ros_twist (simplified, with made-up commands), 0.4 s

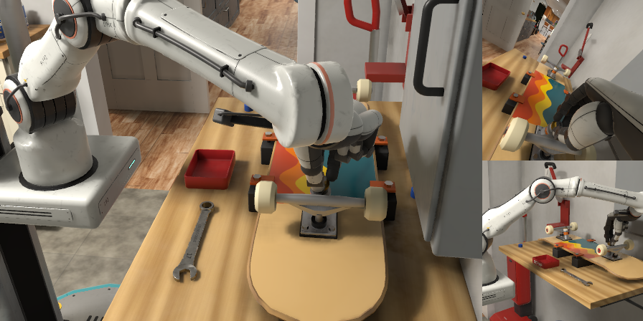R 643 -200 141, 2 27 -96, 23 94 27, 9, tips 23 51 177, 34 81 178, 8 81 178, -14 61 80, -31 59 72. Base. Camera 647 -902 573, -16 85 -50, 99 16 -4

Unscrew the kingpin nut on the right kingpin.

twist: {linear: {x: -0.001, y: 0.001, z: 0.002}, angular: {x: 0.01, y: 0.13, z: -0.56}}
gripper: {position: 0.015}
thumb: {thumb_x: -0.001, thumb_y: -0.020, thumb_z: 0.001}
index: {index_x: 0.002, index_y: 0.013, index_z: 0.002}
middle: {middle_x: 0.000, middle_y: 0.011, middle_z: 0.002}
ring: {ring_x: 0.000, ring_y: 0.000, ring_z: 0.000}
little: {little_x: 0.000, little_y: 0.000, little_z: 0.000}
cmd_vel: {linear: {x: 0.000, y: 0.000}, angular: {z: 0.000}}
